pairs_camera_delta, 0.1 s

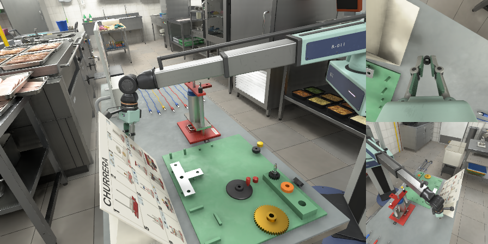R -219 73 907, -9 95 31, -72 -28 64, 16. Base. Camera 568, -9 -87 -49

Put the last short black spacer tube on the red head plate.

position x=+41 y=-61 z=+14 rotation rx=+0.7 ry=+1.8 rz=+0.8 grip=-16 | base forward=+0 left=+0 turn_left=+0.0
